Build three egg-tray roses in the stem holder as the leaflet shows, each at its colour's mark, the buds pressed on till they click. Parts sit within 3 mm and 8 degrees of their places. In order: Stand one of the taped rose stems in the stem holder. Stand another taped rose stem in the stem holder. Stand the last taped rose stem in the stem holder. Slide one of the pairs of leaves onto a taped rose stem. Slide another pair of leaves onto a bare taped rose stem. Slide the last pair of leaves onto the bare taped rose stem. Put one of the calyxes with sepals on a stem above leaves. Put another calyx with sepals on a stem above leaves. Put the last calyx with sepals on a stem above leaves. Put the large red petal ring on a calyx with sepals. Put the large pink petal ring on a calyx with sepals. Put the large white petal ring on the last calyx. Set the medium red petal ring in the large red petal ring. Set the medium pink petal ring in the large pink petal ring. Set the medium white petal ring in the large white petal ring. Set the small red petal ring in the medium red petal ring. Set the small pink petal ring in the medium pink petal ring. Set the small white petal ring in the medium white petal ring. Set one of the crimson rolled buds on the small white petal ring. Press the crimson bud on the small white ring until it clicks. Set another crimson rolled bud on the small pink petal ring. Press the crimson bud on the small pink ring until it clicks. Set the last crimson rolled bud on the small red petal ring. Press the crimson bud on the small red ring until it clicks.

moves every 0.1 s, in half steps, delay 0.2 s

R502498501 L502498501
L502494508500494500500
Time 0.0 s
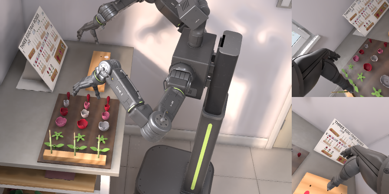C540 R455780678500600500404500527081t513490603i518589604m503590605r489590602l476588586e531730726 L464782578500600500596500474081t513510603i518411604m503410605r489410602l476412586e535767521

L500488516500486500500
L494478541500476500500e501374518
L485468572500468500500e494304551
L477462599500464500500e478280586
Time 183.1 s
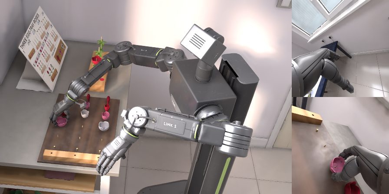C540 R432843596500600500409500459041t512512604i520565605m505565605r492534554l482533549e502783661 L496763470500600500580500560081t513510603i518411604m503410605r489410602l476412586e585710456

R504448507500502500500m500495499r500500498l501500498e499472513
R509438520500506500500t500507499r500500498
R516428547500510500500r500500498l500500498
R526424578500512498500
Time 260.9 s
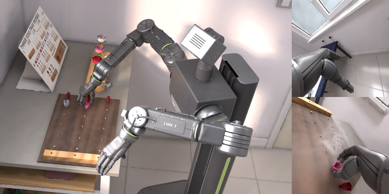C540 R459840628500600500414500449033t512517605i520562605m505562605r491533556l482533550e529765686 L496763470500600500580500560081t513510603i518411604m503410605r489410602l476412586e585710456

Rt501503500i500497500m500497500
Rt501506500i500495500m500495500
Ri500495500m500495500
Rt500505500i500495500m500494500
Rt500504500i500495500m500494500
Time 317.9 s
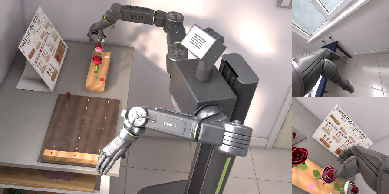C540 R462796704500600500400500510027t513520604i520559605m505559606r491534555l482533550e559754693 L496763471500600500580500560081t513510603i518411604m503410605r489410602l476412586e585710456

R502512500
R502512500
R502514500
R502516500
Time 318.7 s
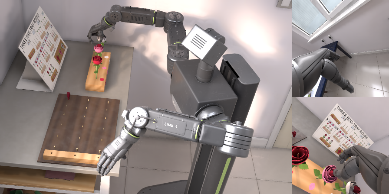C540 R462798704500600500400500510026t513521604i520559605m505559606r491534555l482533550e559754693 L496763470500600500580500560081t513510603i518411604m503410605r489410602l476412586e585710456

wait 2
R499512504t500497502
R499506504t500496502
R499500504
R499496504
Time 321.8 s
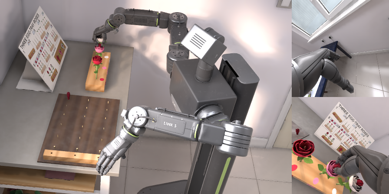C540 R467801704500600500400500510011t513525605i520548606m505550606r491534555l482533550e564755693 L496763470500600500580500560081t513510603i518411604m503410605r489410602l476412586e585710456

Rt501511498i499499498m500495498r500500498l500500498
Rt501509499m500496499
Rt501508498i499498499m500495498r500500497l500500498
Ri499496499l500500498
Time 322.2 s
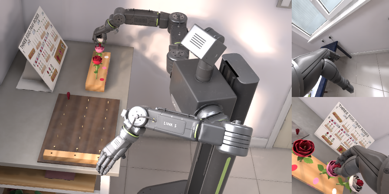C540 R467801704500600500400500510009t513526605i520547605m505549606r492534554l482533549e564755693 L496763471500600500580500560081t513510603i518411604m503410605r489410602l476412586e585710456

Rr500500498
Rr500500498l501501498
Rt500508498r500500498
Rr500501498l500501498
Rt500509498
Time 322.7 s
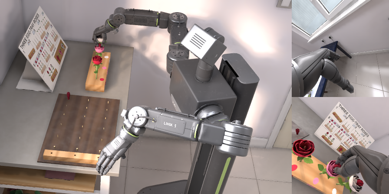C540 R467801704500600500400500510009t513526605i520547605m506549606r492534551l482533546e564755693 L496763471500600500580500560081t513510603i518411604m503410605r489410602l476412586e585710456

R502496500m499494498
R502492500r500501499l500501499
R502490500
R501490498r500501499
Rt500510497m500494497r500501499
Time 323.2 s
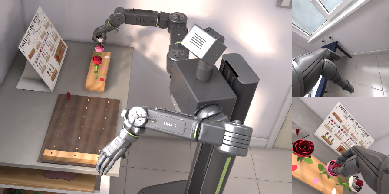C540 R467801704500600500400500510009t513527605i520547605m505549606r492535549l482535544e564755693 L496763470500600500580500560081t513510603i518411604m503410605r489410602l476412586e585710456

Rr500501499l500500499
hold
Rr500500499
hold
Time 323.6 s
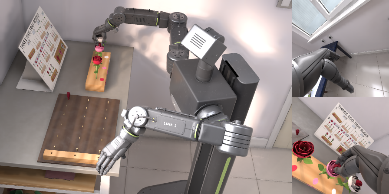C540 R467800704500600500400500510009t513527605i520547605m505549606r492536548l482535543e564755693 L496763470500600500580500560081t513510603i518411604m503410605r489410602l476412586e585710456

hold
R504498499500496500500
R501500498500490500500
R501500498500486500500
R501502496500486502500
R503504497
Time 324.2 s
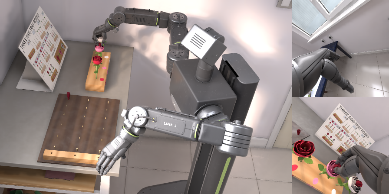C540 R467800703500600500400500507009t513527605i520547605m505549606r492536547l482535543e564755693 L496763470500600500580500560081t513510603i518411604m503410605r489410602l476412586e585710456

R503504497
hold
hold
R502500500
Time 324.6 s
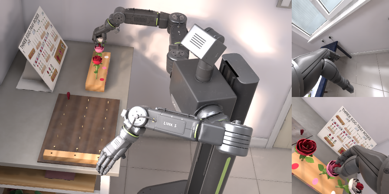C540 R467801703499600500400499502009t513527605i520547605m505549606r492536547l482535543e564755693 L496763471500600500580500560081t513510603i518411604m503410605r489410602l476412586e585710456

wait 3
Rt500505499i500498500m500497499
Rt500501500i500499500m500499500
Rt500499500i500501500m500501500
Rt500498500i500502500m500502500
Rt500498500i500503500m500503500
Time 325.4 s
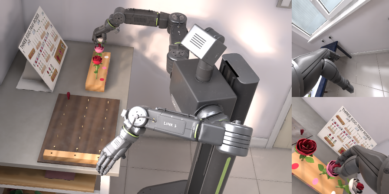C540 R467801703499600500400499501010t513526605i520548606m505549606r492536547l482535543e564756693 L496763470500600500580500560081t513510603i518411604m503410605r489410602l476412586e585710456

Rt500497500i500503500m500503500
Rt500493499i500510499m500508499r500500501l500499502
Rt500495499r500497503l501498503
Rt500497500r500498505l501499505
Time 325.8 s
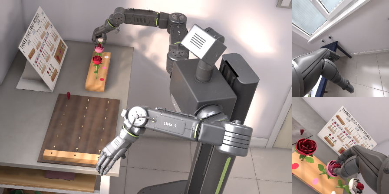C540 R467801703500600500400500501015t513524605i520551606m505552606r492536547l482535543e564756693 L496763471500600500580500560081t513510603i518411604m503410605r489410602l476412586e585710456

Ri500502500m500502500r500499503l500500503
R501490498t500501500r500500502l500500502
R501478498r500500502l500500501
R504464499l500500501
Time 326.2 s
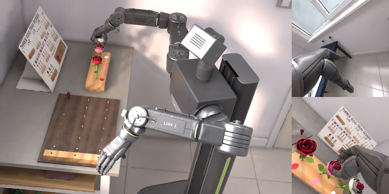C540 R467801703499600500400499501028t513519605i520559605m505559605r492534552l482533547e564756693 L496763471500600500580500560081t513510603i518411604m503410605r489410602l476412586e585710456

R504454499r500500502l500500501
R504458499r500500502l500500501
Rl501499501
R502488500
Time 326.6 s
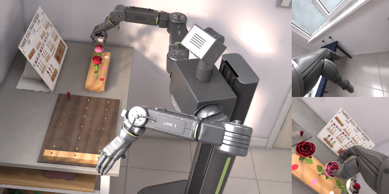C540 R467797703499600500400499501027t513520604i520559605m505559605r492534554l482533549e564755693 L496763471500600500580500560081t513510603i518411604m503410605r489410602l476412586e585710456

hold
hold
hold
R489498474
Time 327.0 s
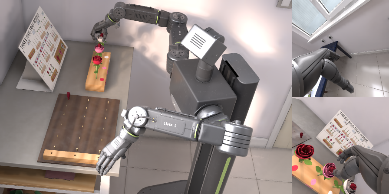C540 R467794703500600500400499501027t513520604i520559605m505559605r492534555l482533550e563755693 L496763470500600500580500560081t513510603i518411604m503410605r489410602l476412586e585710456

R476498446
R458498414500502500500
R446498394500504500500
R439498381
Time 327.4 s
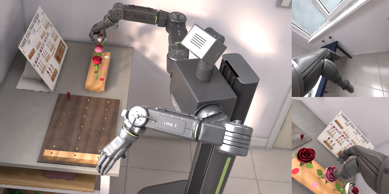C540 R464794699500600500400500502027t513520604i520559605m505559605r492534555l482533550e562754693 L496763471500600500580500560081t513510603i518411604m503410605r489410602l476412586e585710456

R438504375500504500500
R440514377500504500500
R441528379
R444548386498504500500
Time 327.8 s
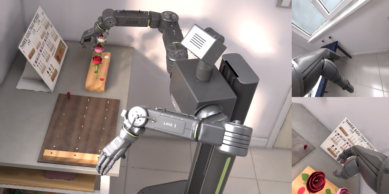C540 R454794680500600500400500504027t513520604i520559605m505559605r492534555l482533550e552754692 L496763470500600500580500560081t513510603i518411604m503410605r489410602l476412586e585710456

R446568394
R453586405499504502500
R457596412500504502500
R461602419500504502500
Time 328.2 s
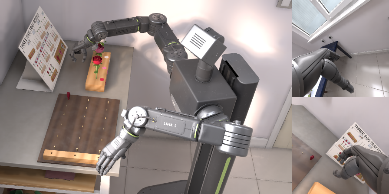C540 R444803661501600500400501506027t513520604i520559605m505559605r492534555l482533550e538757690 L496763470500600500580500560081t513510603i518411604m503410605r489410602l476412586e585710456

R464602422500504502500
R469590436
R477572448
R486544469
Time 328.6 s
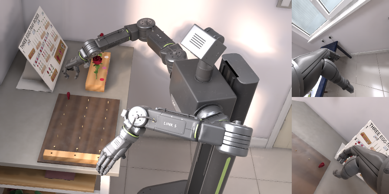C540 R437819648500600500400500509027t513520604i520559605m505559605r492534555l482533550e526762685 L496763470500600500580500560081t513510603i518411604m503410605r489410602l476412586e585710456

hold
hold
R502500500
hold
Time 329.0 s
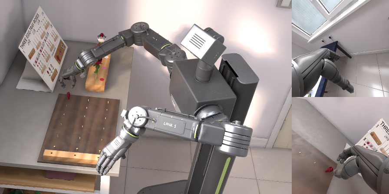C540 R434827643500600500400500509027t513520604i520559605m505559605r492534555l482533550e520766681 L496763470500600500580500560081t513510603i518411604m503410605r489410602l476412586e585710456

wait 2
R502516500e493500496
R502534500e490500494
R502546500e487508491
R502548500
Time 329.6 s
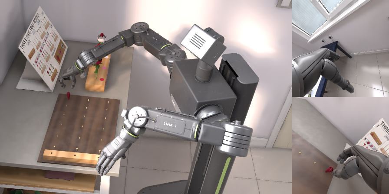C540 R434828643500600500400500509027t513520604i520559605m505559605r492534555l482533550e520766681 L496763470500600500580500560081t513510603i518411604m503410605r489410602l476412586e585710456

R502542501500502500500
R502536501
R502522501
R502510500500500500500
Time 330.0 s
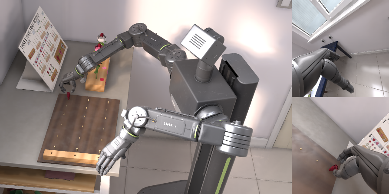C540 R434835643500600500400500509027t513520604i520559605m505559605r492534555l482533550e518768680 L496763470500600500580500560081t513510603i518411604m503410605r489410602l476412586e585710456

hold
hold
R502498500
hold
Rt500505500i500496500m500495500
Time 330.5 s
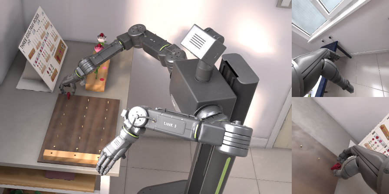C540 R434838643500600500400500509027t513520604i520559605m505559605r492534555l482533550e517769679 L496763470500600500580500560081t513510603i518411604m503410605r489410602l476412586e585710456

hold
R500498502i500496500m500495500
Rt500504500i500496500m500495500
Rt500504500i500496500m500495500
R502498500t500504500i500496500m500495500
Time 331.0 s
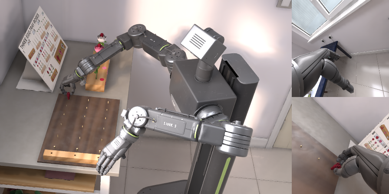C540 R434838643500600500400500509017t513525604i520555605m505554605r492534555l482533550e517769679 L496763470500600500580500560081t513510603i518411604m503410605r489410602l476412586e585710456

Rt499504500i500495500m500495500
Rt499499500i500495500m500499500
Rt500505499i499499500m500498499
Rt501512496i499498498m500496497r500501498l500501499
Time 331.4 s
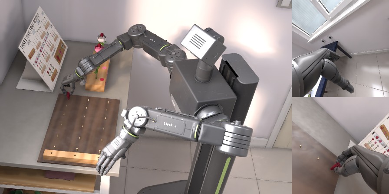C540 R434838643500600500400500509011t513527605i520550606m505549606r492534555l482533550e517769679 L496763470500600500580500560081t513510603i518411604m503410605r489410602l476412586e585710456

Rt502516495i499497498m499495497r500500497l500500498
Rt502511496
R502490500t501510497i499494499m499494498r500500498l500500498
R502472500m500494498r500500498l501500498
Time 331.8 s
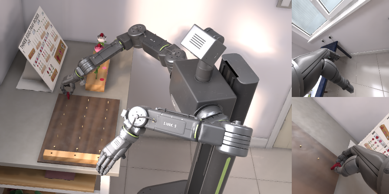C540 R434838643500600500400500509009t513529604i520551605m505550605r492534553l482533548e517769679 L496763470500600500580500560081t513510603i518411604m503410605r489410602l476412586e585710456

R504454499i499494498r500500498
R505440503r500500498l500500498
R514424513
R528404528r500500498l500500498
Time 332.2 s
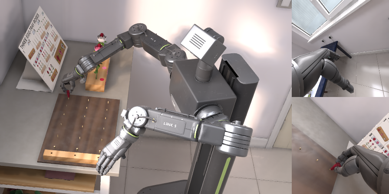C540 R434834643500600500400500510009t513528604i520550605m505549605r492534551l483533546e518768680 L496763470500600500580500560081t513510603i518411604m503410605r489410602l476412586e585710456

R544390543t501511497l500501498
R553380553t501513496i499494498r499501498
R556378558t502515495i499493498m500493497
R558376560l500501499
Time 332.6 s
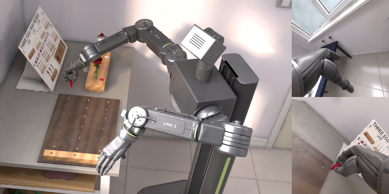C540 R438819648499600500400499510009t513528604i520550605m505549605r492534549l482533544e524763684 L496763470500600500580500560081t513510603i518411604m503410605r489410602l476412586e585710456

R559380563r500501499
R567388568
R575404578i498493497r500501499e586486522
R584424588
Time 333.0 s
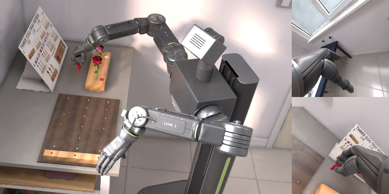C540 R447799658499600500400499510008t513529604i521550605m506549605r491535547l482535543e537757689 L496763470500600500580500560081t513510603i518411604m503410605r489410602l476412586e585710456

R585448590
R576470580
R556484558
R533494533
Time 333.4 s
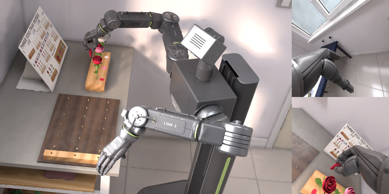C540 R460787671499600500400499509008t513529604i520550605m506549605r492535547l482535543e553755692 L496763470500600500580500560081t513510603i518411604m503410605r489410602l476412586e585710456

hold
hold
hold
hold
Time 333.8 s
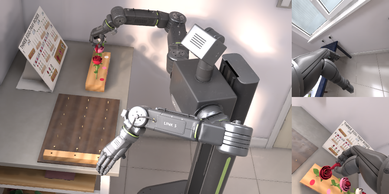C540 R466786677500600500400500509008t513529604i520550605m506549605r492535547l482535543e561754693 L496763470500600500580500560081t513510603i518411604m503410605r489410602l476412586e585710456

hold
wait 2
R504510501
R506522500
R509532502
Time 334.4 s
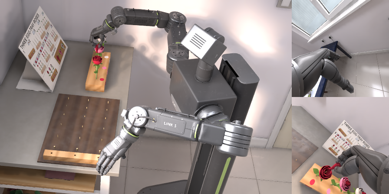C540 R466786677500600500400500509008t513529604i520550605m506549605r492535547l482535543e561754693 L496763470500600500580500560081t513510603i518411604m503410605r489410602l476412586e585710456

R509534502
R508530500
R506524500
R504518499
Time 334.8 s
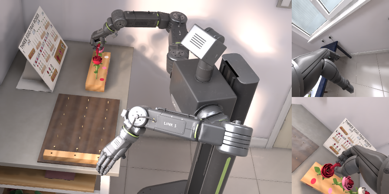C540 R467791678500600500400500509008t513529604i520550605m506549605r492535547l482535543e563754693 L496763470500600500580500560081t513510603i518411604m503410605r489410602l476412586e585710456

R502516500
R502516500
R502516500
R500518498
